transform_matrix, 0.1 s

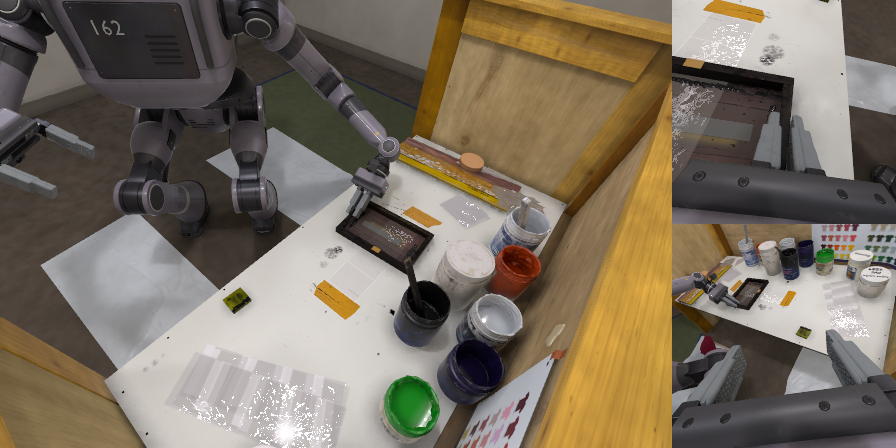R 439 -63 333, 16 85 -51, 98 -20 -3, 94. L 272 479 23, 61 -52 -60, -66 -75 -1, 13. Camera 912 361 709, -65 7 -75, 7 100 3
right matrix: 0.128 0.979 0.158 0.439 0.493 -0.201 0.846 -0.063 0.860 -0.030 -0.509 0.333; gripper: 0.094
left matrix: 0.441 -0.661 0.607 0.272 -0.402 -0.750 -0.525 0.479 0.803 -0.013 -0.596 0.023; gripper: 0.013

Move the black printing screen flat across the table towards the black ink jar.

right matrix: 0.128 0.979 0.159 0.439 0.493 -0.202 0.846 -0.063 0.860 -0.030 -0.509 0.333
left matrix: 0.441 -0.661 0.607 0.272 -0.402 -0.750 -0.524 0.479 0.802 -0.013 -0.597 0.023; gripper: 0.000
